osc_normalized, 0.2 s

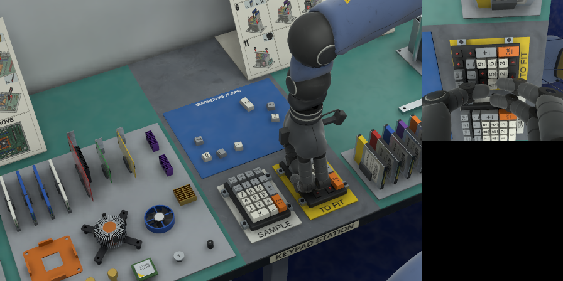R 610 15 890, 0 -1 -100, -100 -2 0, 5, tips 0 -16 159, 15 15 161, -15 6 159. Camera -237 438 1964, 67 -19 -72, -31 -95 -3

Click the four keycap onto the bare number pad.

[-0.003, -0.001, -0.024, 0.000, 0.000, 0.000, 1.00, 0.000, 0.000, 0.000, 0.000, 0.000, 0.000, 0.000, 0.000, 0.000]
